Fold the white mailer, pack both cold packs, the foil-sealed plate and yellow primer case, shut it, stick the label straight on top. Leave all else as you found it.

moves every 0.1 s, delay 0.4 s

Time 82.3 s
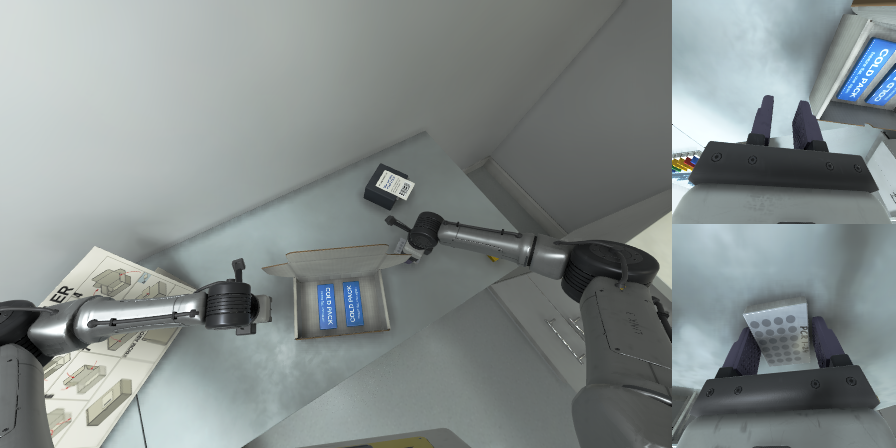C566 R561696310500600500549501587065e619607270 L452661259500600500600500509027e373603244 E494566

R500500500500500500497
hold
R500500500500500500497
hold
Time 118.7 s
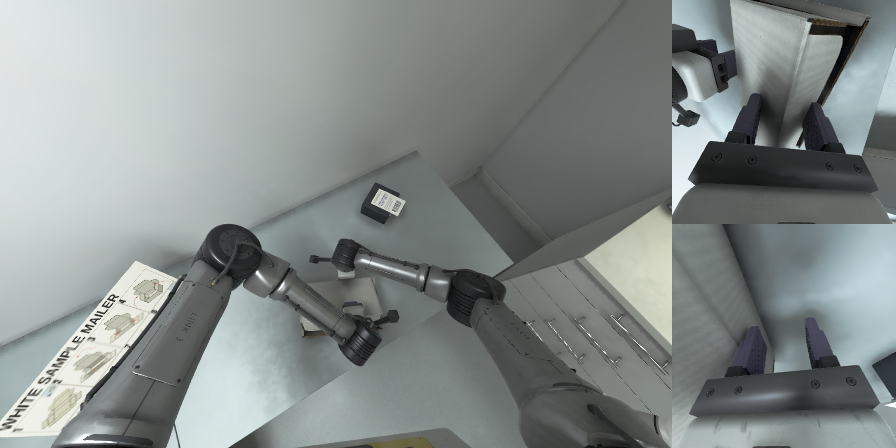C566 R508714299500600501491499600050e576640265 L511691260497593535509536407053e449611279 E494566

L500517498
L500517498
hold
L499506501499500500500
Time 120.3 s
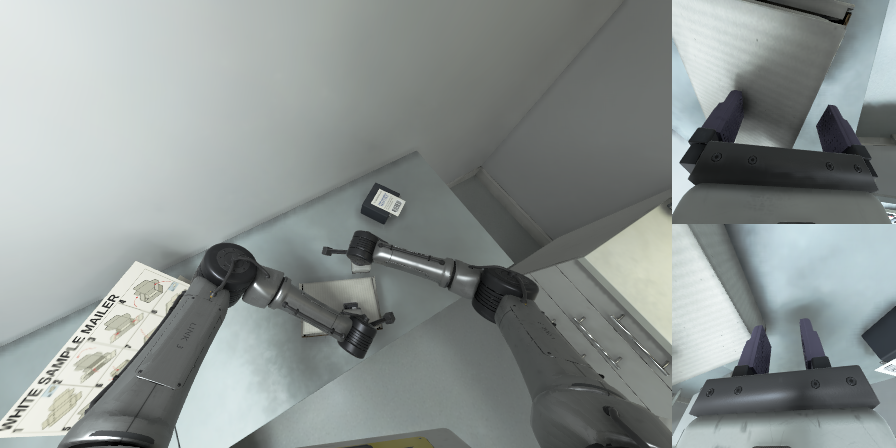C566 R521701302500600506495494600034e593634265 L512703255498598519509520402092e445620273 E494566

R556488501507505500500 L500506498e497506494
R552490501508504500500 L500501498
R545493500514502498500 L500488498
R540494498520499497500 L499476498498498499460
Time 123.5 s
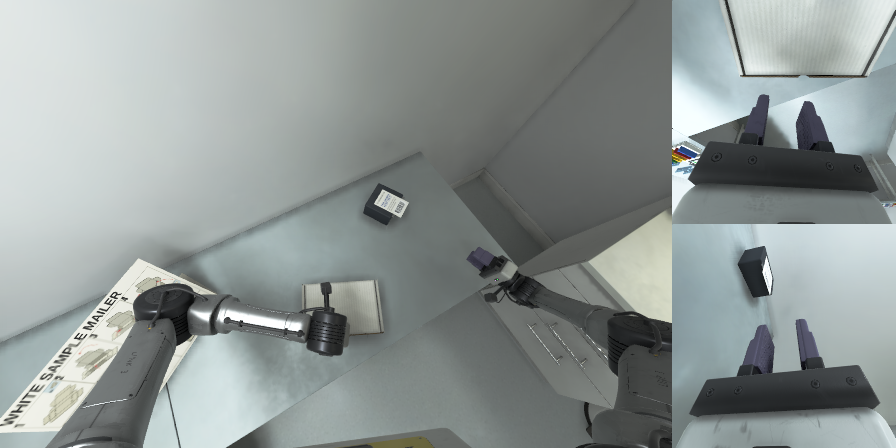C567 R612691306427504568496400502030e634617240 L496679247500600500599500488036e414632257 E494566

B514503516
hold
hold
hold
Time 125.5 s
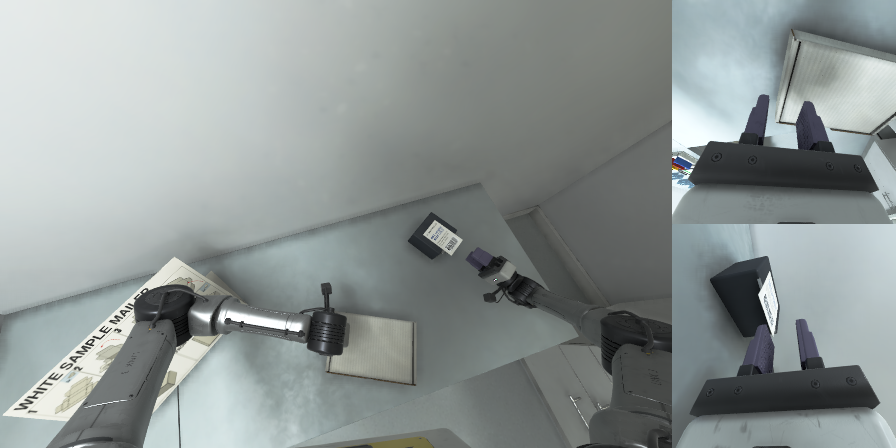C566 R611692307426503568498400502030e632619240 L496680248500600500599500488036e414632256 E494566

hold
hold
R494502506500500501495
R487505513501500502500
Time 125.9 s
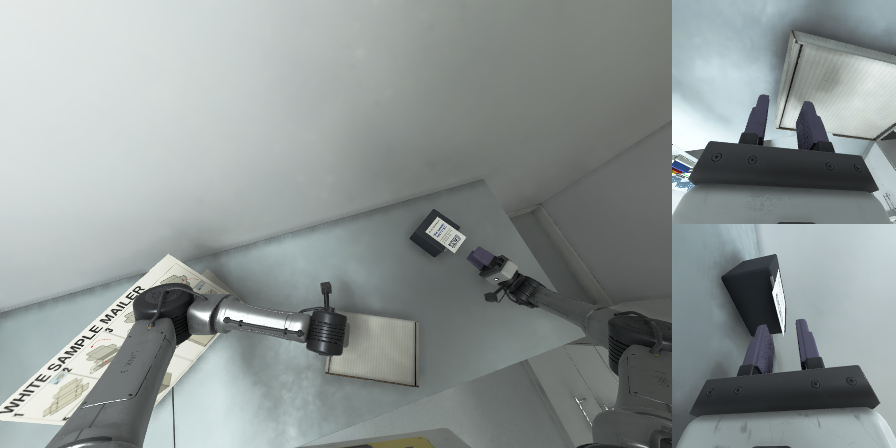C566 R611690307427503568498400502030e634617239 L496678248500600500599500488036e414632256 E494566

R482506518
R481504519501499501500
R484502516
R487501513
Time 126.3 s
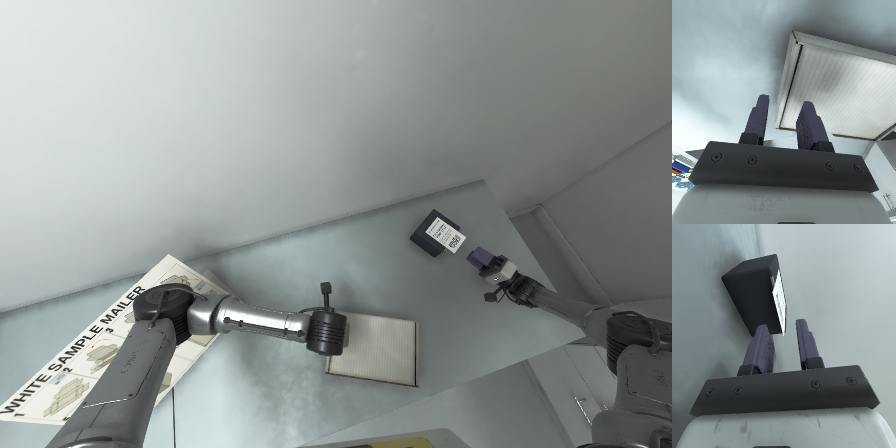C566 R610691308427503568498400502030e633617240 L496679248500600500599500488036e414632256 E494566

R492500507
R497500502500501500495
hold
R501500499500500500495
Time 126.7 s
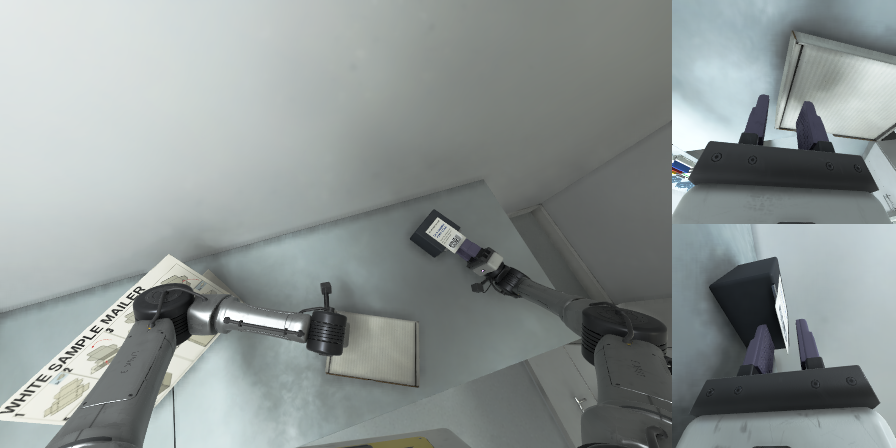C566 R603693315426500567500400500030e628622244 L496679248500600500599500488036e414632256 E494566

R500500500
R500500501500500500495
hold
R500500500500500500497
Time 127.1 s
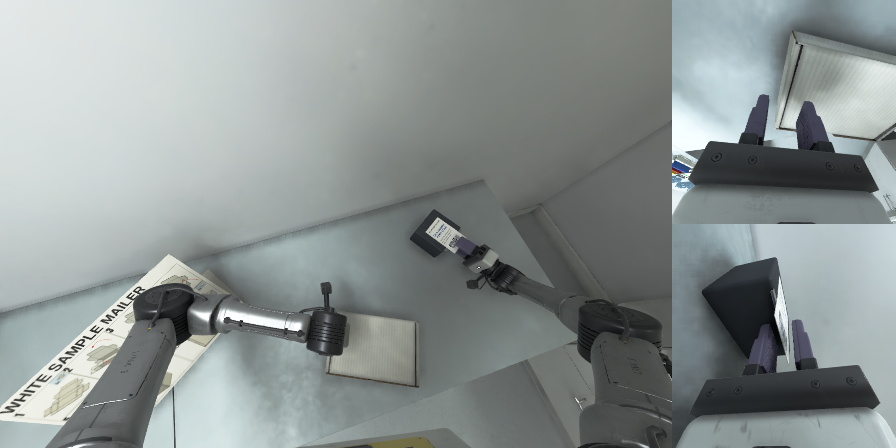C566 R601693317426500568500400500018e627622245 L496679248500600500599500488036e414632256 E494566

hold
R500500500500500500497
hold
R501499499
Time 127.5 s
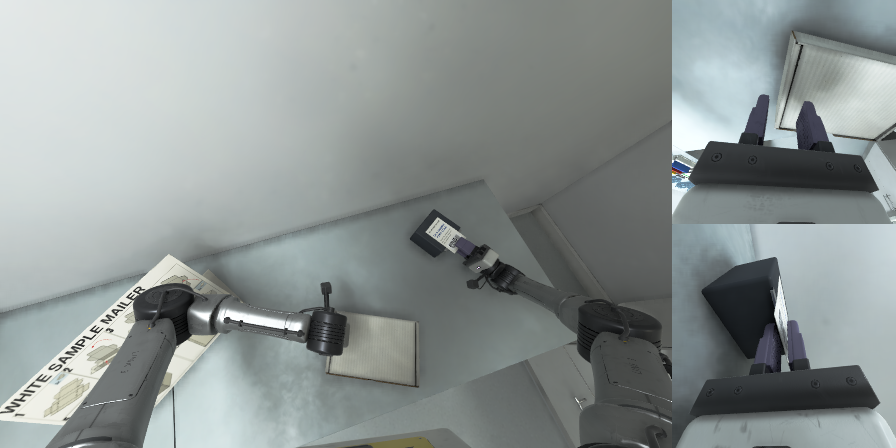C566 R601693317426500568500400500012e627622245 L496679248500600500599500488036e414632256 E494566

R504492496498500498500
R508483491496500496500
R509473481495502495500
R502469473496504495500
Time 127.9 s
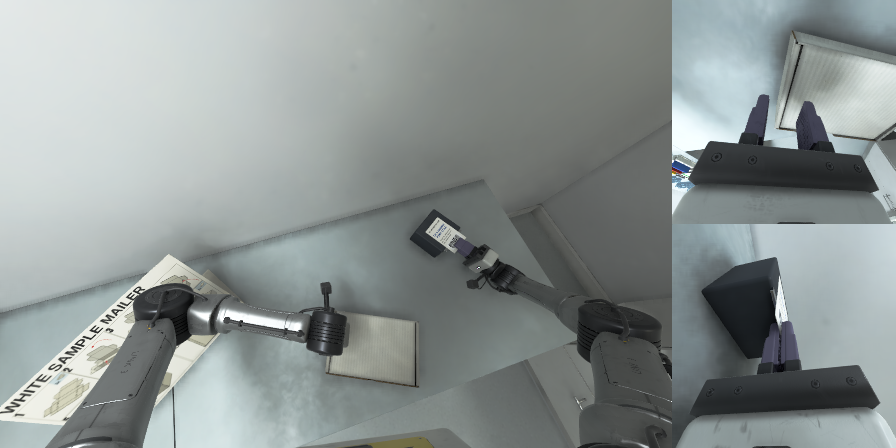C566 R601693317426500567500400500001e627622245 L496679248500600500599500488036e414632256 E494566

R486476461497508497500
R471487453498512499500
R463494449499514500500
R463494449500514500500
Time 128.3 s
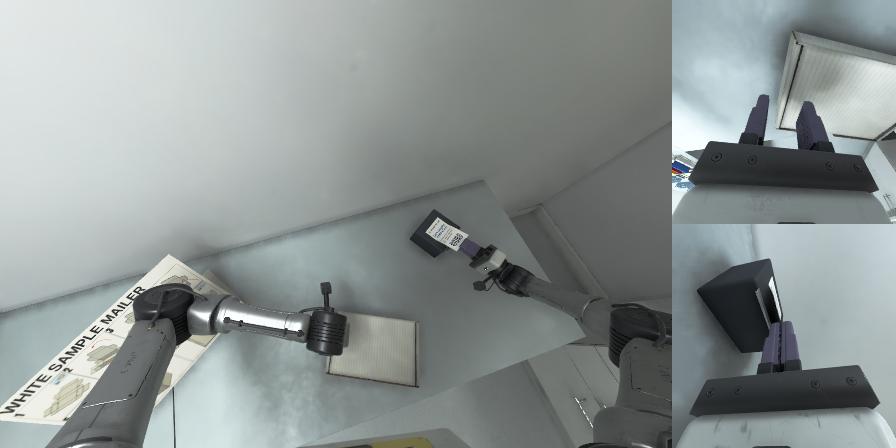C566 R603686313427507568495400505001e636612241 L496679248500600500599500488036e414632256 E494566

R464493449500514500500
R464493449500514500500
R463494449500514500500
R462495450500514500500
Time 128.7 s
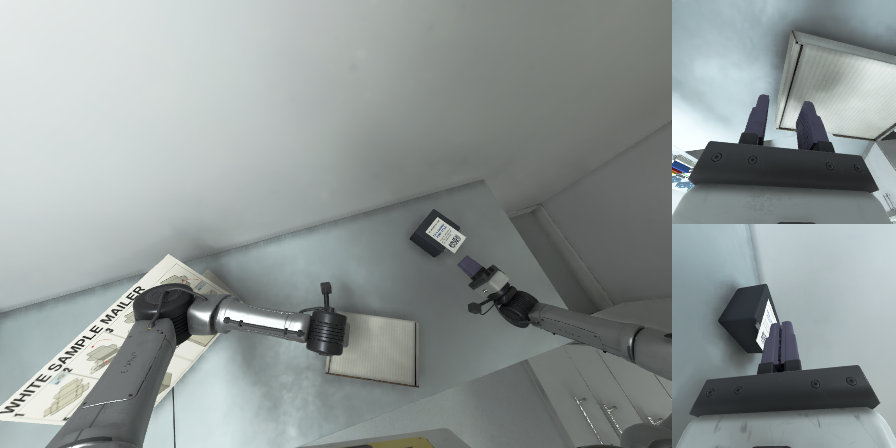C566 R593679295439511579493401509001e646602229 L496679248500600500599500488036e414632256 E494566

R459497454500514500500
R455499457500515500500e477542480
R452502461500516499500
R450503464500516499500
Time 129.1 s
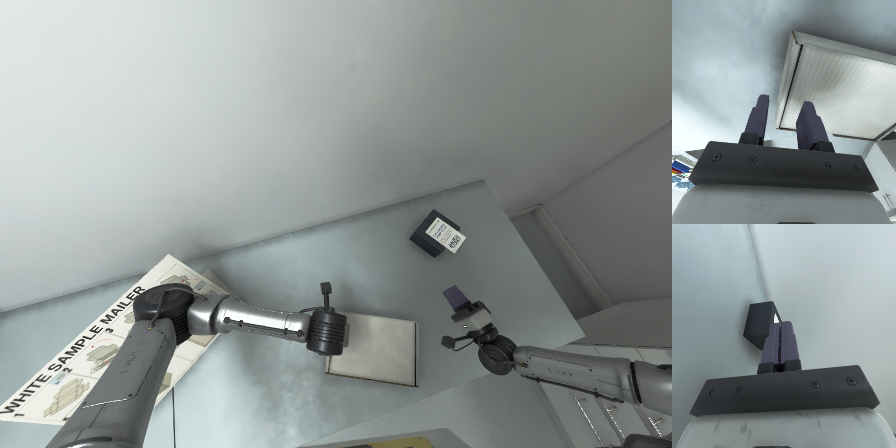C566 R578676273457512589495401511001e646606220 L496679248500600500599500488036e414632256 E494566

R449503464500515500500
R449503464500515500500
R450503464499515500500e442542465
R451503465499515500500e440535467
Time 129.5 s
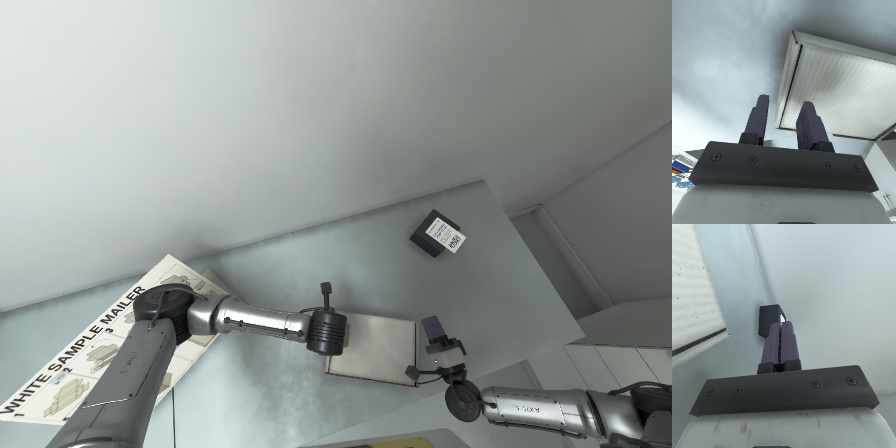C566 R560676255478513597498401513001e636622211 L496679248500600500599500488036e414632256 E494566

R460502472500512500500
R472502480500509500500
R486501490
hold
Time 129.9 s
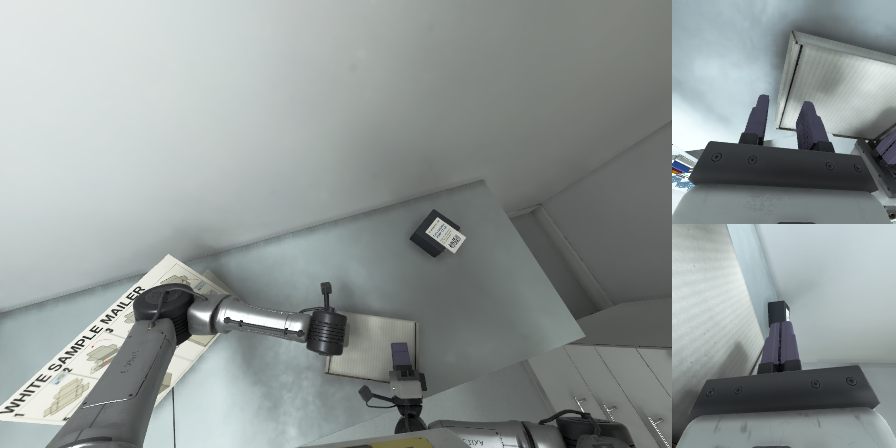C566 R538677240500514599500401514001e614642196 L496679248500600500599500488036e414632256 E494566

R501500500500500500500
R501500500
R502500501500500500523
R510499507500497500500
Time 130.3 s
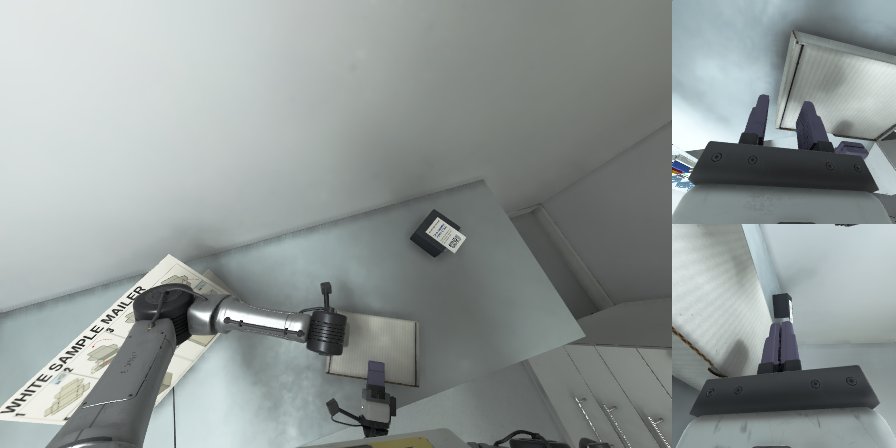C566 R525678231514514598502401514001e598650187 L496679248500600500599500488036e414632256 E494566

R521499514500494500500
R535498523501490500500
R545498529501487500500
R551497533501485500500e560463538
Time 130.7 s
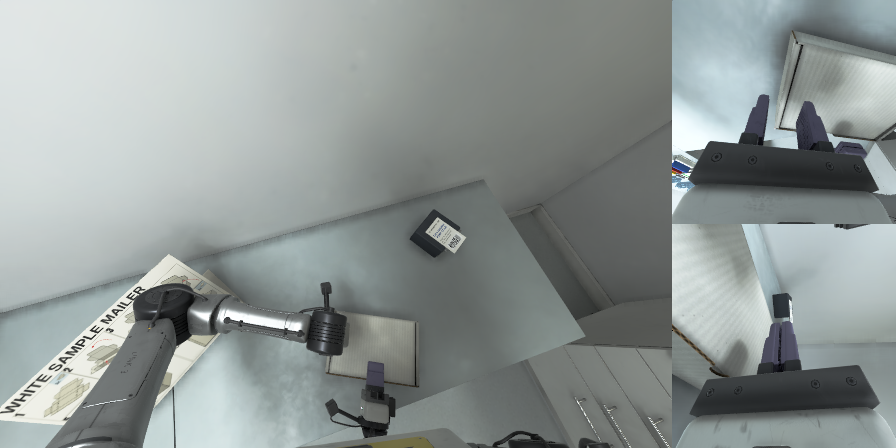C566 R525678231514514598502401514001e598650187 L496679248500600500599500488036e414632256 E494566

R551497533501485501500
R551497533501485501500
R550497532501485501500
R549498534501485500500
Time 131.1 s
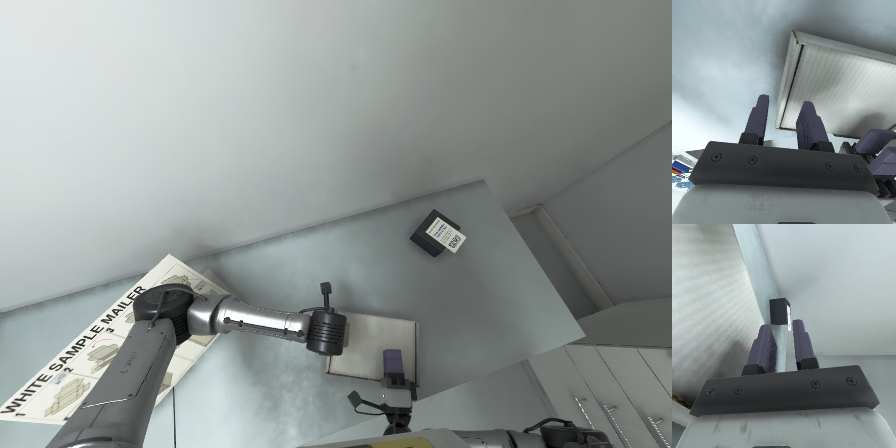C566 R538677239501513599500401513024e614642196 L495679248500600500599500488036e414632256 E494566

R548500536501485500500
R544504540502485500500
R540507543501486500500
R537509546501486501500
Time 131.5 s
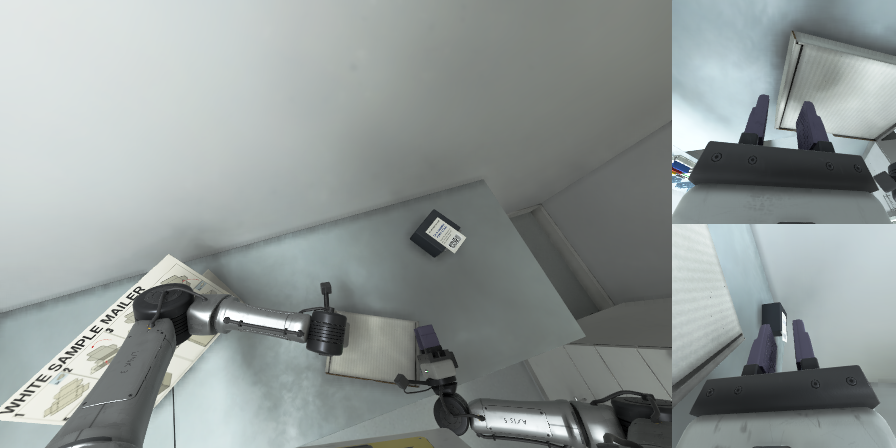C566 R563676255476511596499401511024e639618212 L496679248500600500599500488036e414632256 E494566

R537510547501486501500
R537510547501487500500
R536510546500487500500
R535511546500487500500
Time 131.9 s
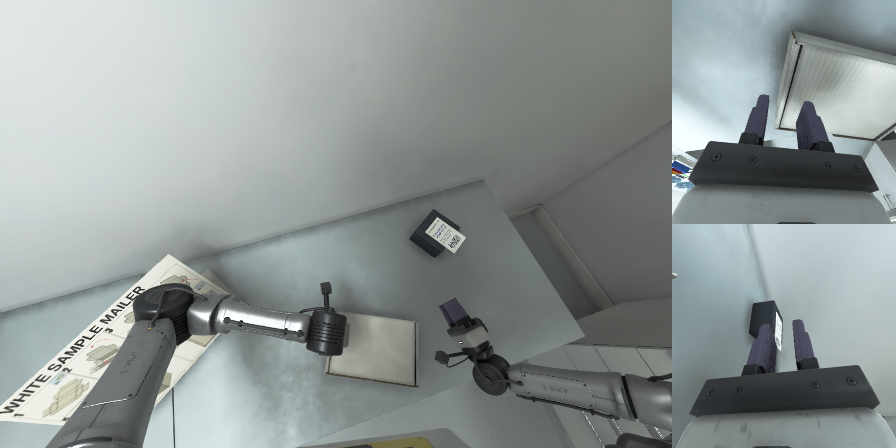C566 R579677269458510590496400509024e645607219 L496679248500600500599500488036e414632256 E494566

R535512547501487501500
R529515543502488502500e479522531
R521519539502490502500
R503520531503494503500
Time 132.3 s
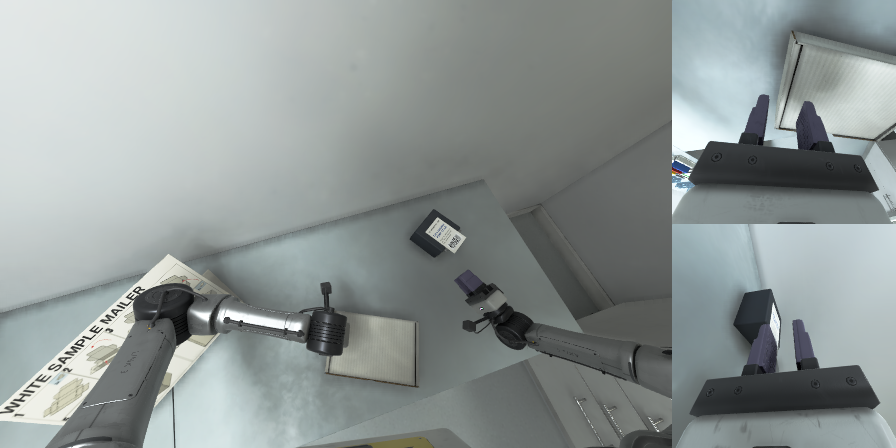C566 R595681289441508580495400507024e645604226 L496679248500600500599500488036e414632256 E494566

R488519522503498504500
R481513516
R483505514501501501476
R490501510
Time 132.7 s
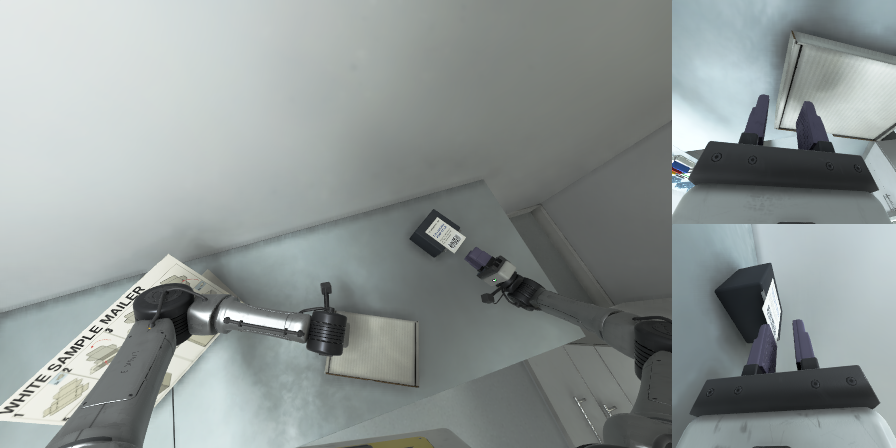C566 R607687308427505569496400503024e637613238 L496679248500600500599500488036e414632256 E494566

hold
hold
hold
hold
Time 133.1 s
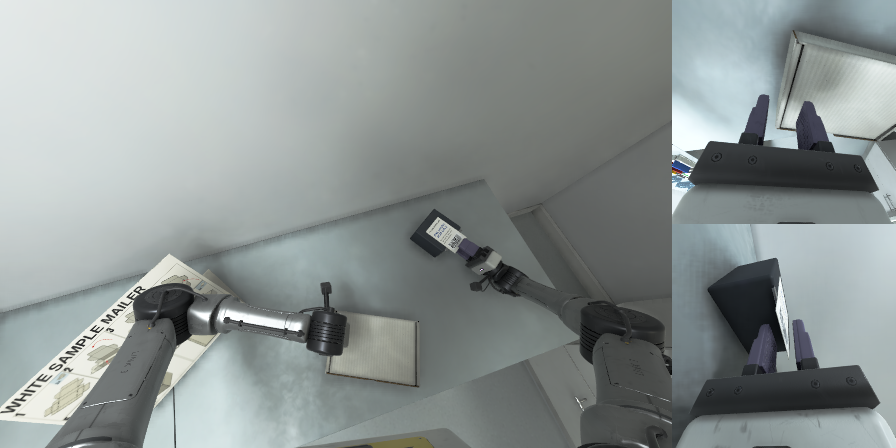C566 R602693316426500567500400500024e627622245 L496679248500600500599500488036e414632256 E494566

hold
hold
hold
hold
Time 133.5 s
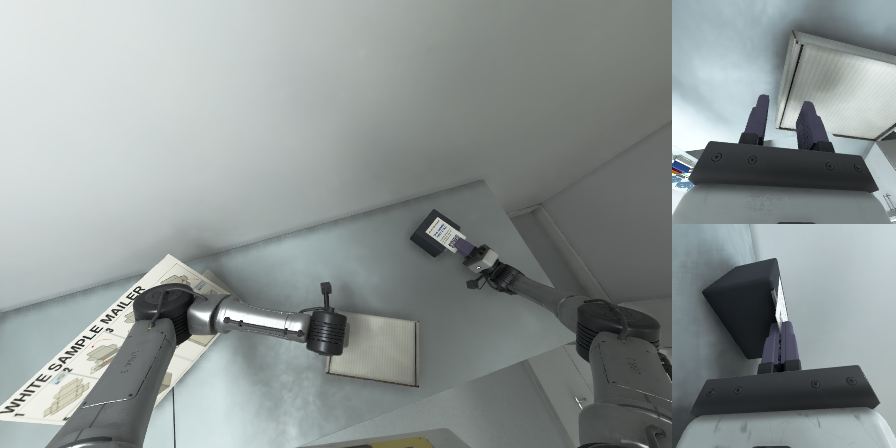C566 R601693317426500567500400500000e627622245 L496679248500600500599500488036e414632256 E494566

hold
hold
hold
R501500499
hold
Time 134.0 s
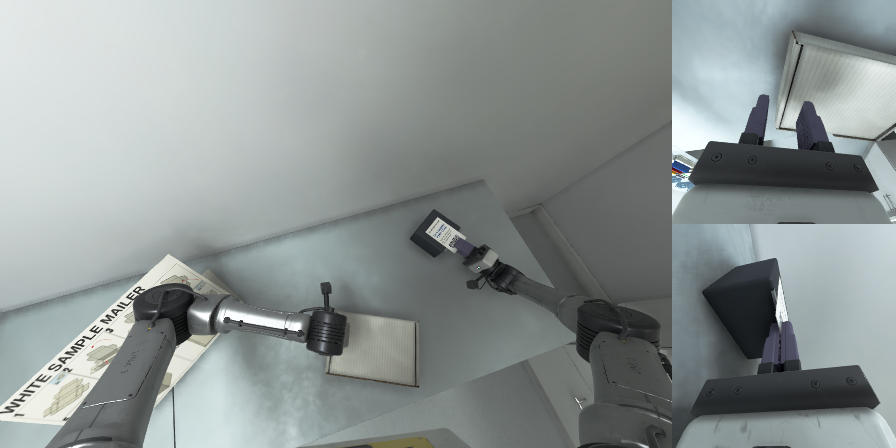C566 R601693317426500567500400500000e627622245 L496679248500600500599500488036e414632256 E494566

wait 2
R504491497498500498500
R508482492496501496500
R509472483495502494500
R502469473495504495500
R486477461497508497500
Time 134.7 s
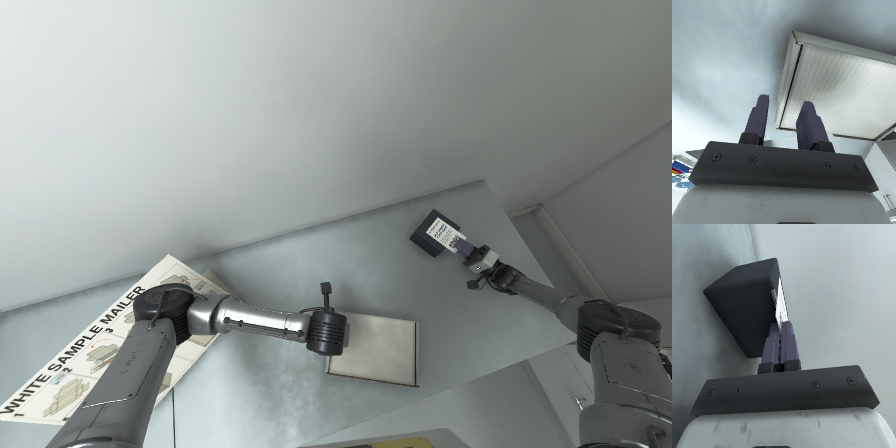C566 R601693316426500567500400500000e627622245 L496679248500600500599500488036e414632256 E494566

R471488453499512499500
R463493449499514500500
R463494449499514500500
R464493450500514500500
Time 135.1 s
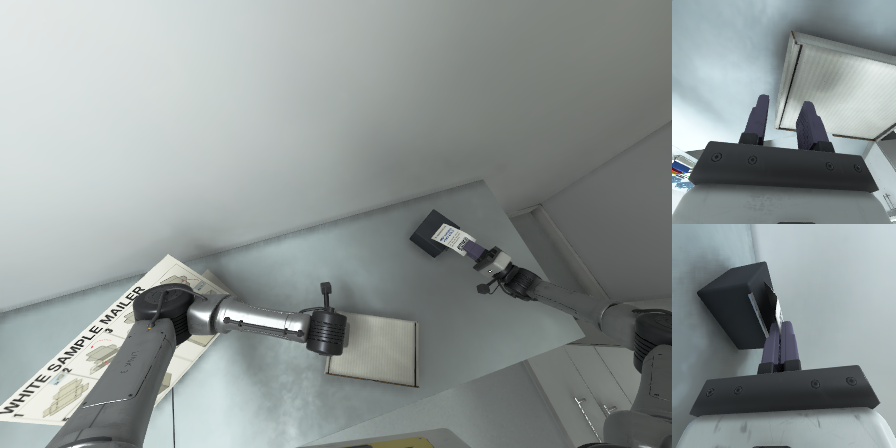C566 R603683310429509570493400507000e640607238 L496679248500600500599500488036e414632256 E494566

R464494450500514500500
R463494450500514500500
R462495450500514500500
R459497453500514500500
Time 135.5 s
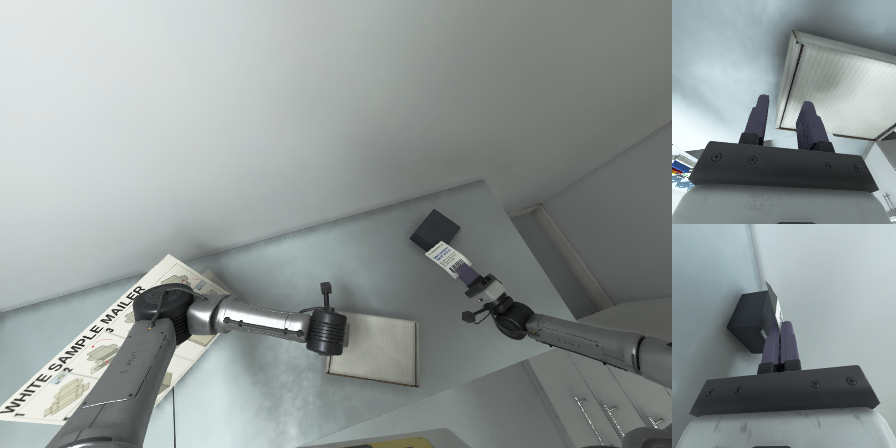C566 R590679289444512582494401510000e646601226 L496679248500600500599500488036e414632256 E494566

R455499457500515500500
R452501461500515500500e468548476
R450503463500515500500e460551474
R449503464500516500500e453551470
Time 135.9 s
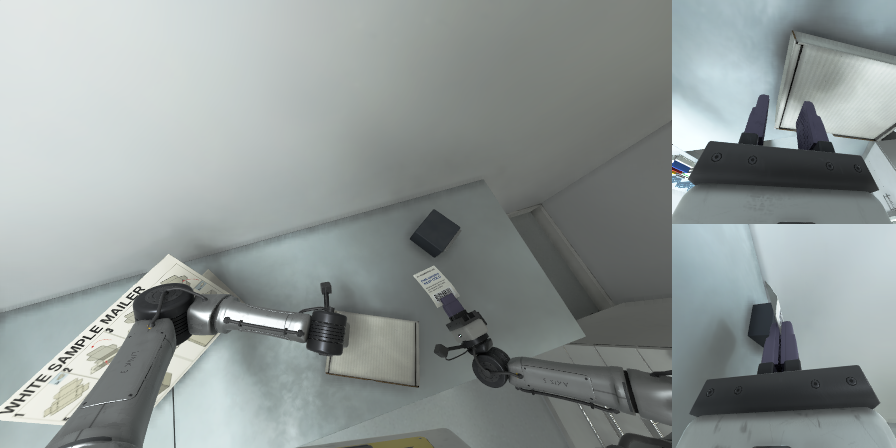C566 R574676268462513592496401512000e644608218 L496679248500600500599500488036e414632256 E494566

R449503464500516500500
R449503464499515500500
R452503466499514499500
R461502472500512499500
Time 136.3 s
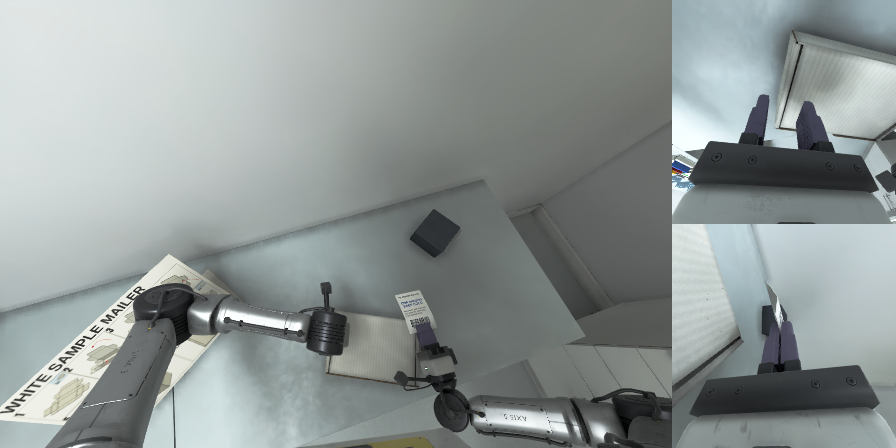C566 R552677249486513598499401513000e627633204 L496679248500600500599500488036e414632256 E494566

R472502479500509500500
R485501490500505500500
hold
R501500501
